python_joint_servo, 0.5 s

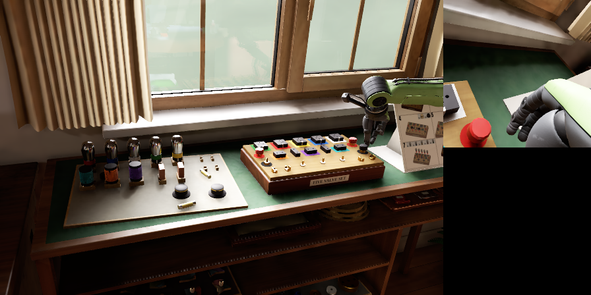R joints 26 34 60 -112 123, 409 -528 79, 0 0 -100, -83 -56 0, 20, tips 12 31 122, 25 66 125, 7 67 125, -11 43 56. Torso joints 777. Base. Camera 1243 366 569, -31 -85 -43, -94 33 3
arm.servo_j([0.450, 0.598, 1.042, -1.956, 2.149])
arm.gripper.move(0.020)
arm.move_thumb(0.012, 0.031, 0.122)
arm.move_index(0.025, 0.066, 0.125)
arm.move_middle(0.007, 0.067, 0.125)
arm.move_ring(-0.011, 0.043, 0.056)
torso.move(0.777)
base.move(0.000, 0.000, 0.000)

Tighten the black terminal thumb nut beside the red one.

arm.servo_j([0.409, 0.586, 1.119, -1.953, 2.110])
arm.gripper.move(0.037)
arm.move_thumb(0.013, 0.015, 0.124)
arm.move_middle(0.007, 0.066, 0.124)
